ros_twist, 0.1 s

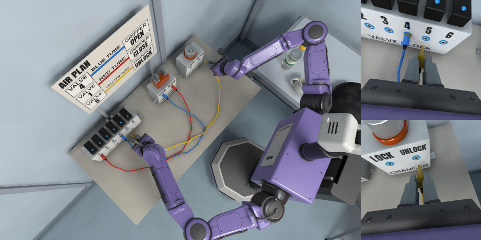R 582 -265 102, 69 -19 -70, -26 -97 1, 14. L 700 276 104, 70 -12 -70, -18 -98 -1, 14. Base. Camera 417 325 1188, 13 -22 -97, -86 -51 0

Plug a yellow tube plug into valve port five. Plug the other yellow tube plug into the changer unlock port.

right_twist: {linear: {x: 0.002, y: -0.004, z: -0.006}, angular: {x: 0.00, y: 0.00, z: 0.00}}
right_gripper: {position: 0.000}
left_twist: {linear: {x: 0.001, y: 0.002, z: -0.020}, angular: {x: 0.00, y: 0.00, z: 0.00}}
left_gripper: {position: 0.000}
cmd_vel: {linear: {x: 0.000, y: 0.000}, angular: {z: 0.00}}
